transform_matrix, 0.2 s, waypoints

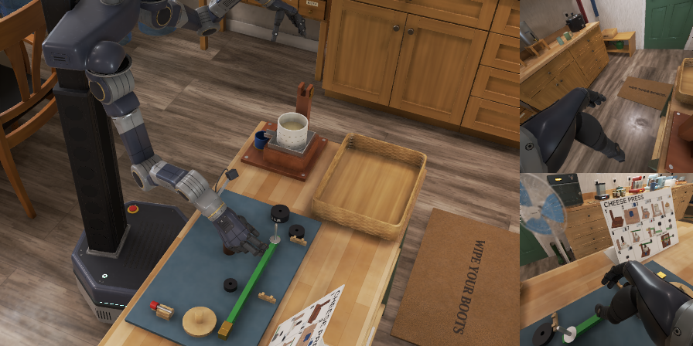R 553 -484 141, 59 32 -75, 48 -88 1, 40, tips 15 19 124, 24 74 125, 6 74 125, -10 40 66, -22 39 60. L 524 348 292, 18 -27 -95, -82 -57 1, 96, tips 15 12 123, 21 -106 124, 4 -106 125, -13 -107 122, -28 -104 102. Base. Camera 695 -1633 1450, -9 73 -68, 99 15 3
right matrix: 0.652 0.480 0.586 0.553 0.362 -0.877 0.315 -0.484 0.666 0.007 -0.746 0.141; gripper: 0.040; thumb: 0.015 0.019 0.124; index: 0.024 0.074 0.125; middle: 0.006 0.074 0.125; ring: -0.010 0.040 0.066; little: -0.022 0.039 0.060
left matrix: 0.539 -0.824 0.175 0.524 -0.777 -0.567 -0.273 0.348 0.324 0.011 -0.946 0.292; gripper: 0.096; thumb: 0.015 0.012 0.123; index: 0.021 -0.106 0.124; middle: 0.004 -0.106 0.125; ring: -0.013 -0.107 0.122; little: -0.028 -0.104 0.102
base: 0.000 0.000 0.000

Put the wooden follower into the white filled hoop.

right matrix: 0.676 0.457 0.578 0.506 0.351 -0.889 0.292 -0.572 0.648 0.006 -0.762 0.131; index: 0.023 0.073 0.125; middle: 0.006 0.073 0.124; little: -0.021 0.039 0.060
left matrix: 0.539 -0.824 0.175 0.524 -0.778 -0.567 -0.272 0.348 0.323 0.010 -0.946 0.292
